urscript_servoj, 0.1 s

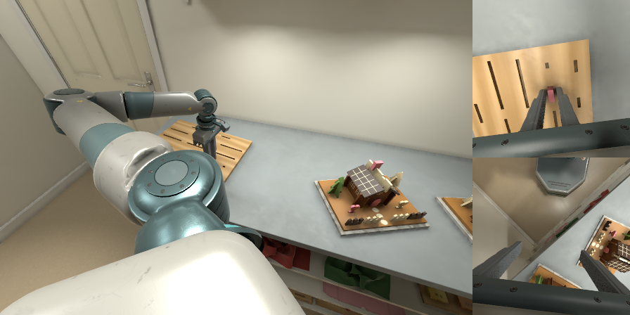R joints 104 17 -84 89 -76 101 -106, 601 -25 300, 0 0 -100, 0 100 0, 128. L joints 95 123 -107 119 -99 81 -51, 196 671 37, 0 1 -100, -74 -68 0, 24. Torso joints 749. Base. Head 69 43. Camera 83 80 599, 26 68 -68, 93 -36 0
servoj([1.8191, 0.2993, -1.4594, 1.5516, -1.3339, 1.7547, -1.8525]) # right
rq_move(0) # right
servoj([1.6611, 2.1483, -1.8596, 2.0704, -1.7251, 1.4059, -0.8858]) # left
rq_move(207) # left
set_torso([0.749])
set_base([0.000, 0.000, 0.0000])
set_head([1.2045, 0.7505])

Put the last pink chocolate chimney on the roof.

servoj([1.6608, 2.1481, -1.8599, 2.0683, -1.7238, 1.4063, -0.8879]) # left
rq_move(241) # left
set_base([0.000, 0.000, -0.0003])
